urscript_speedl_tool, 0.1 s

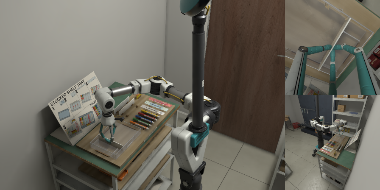R -197 1430 1514, 2 100 0, -55 1 -84, 1, tips 0 -8 199, 5 3 199, -5 4 199. Base. Camera 1491, 0 59 81, 100 0 0

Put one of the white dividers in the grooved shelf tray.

speedl(in_tool([0.000, 0.000, 0.000, 0.00, 0.00, 0.00]), a=5)
rq_move(245)
set_thumb([0.000, -0.018, 0.001])
set_index([0.017, 0.006, -0.002])
set_middle([-0.017, 0.006, -0.002])
set_base([0.000, 0.000, 0.00])
